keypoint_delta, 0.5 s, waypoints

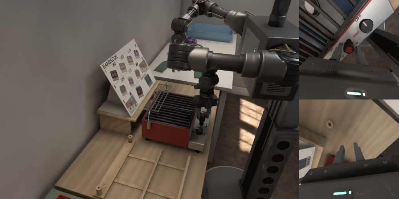R 184 667 1424, 0 100 0, 92 0 40, 29. L 290 735 1007, 0 100 0, 98 0 18, 39. Base. Camera 859, 1 53 85, 100 -2 0

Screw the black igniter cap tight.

R500500500 L500500500457500546544500453 B500500500
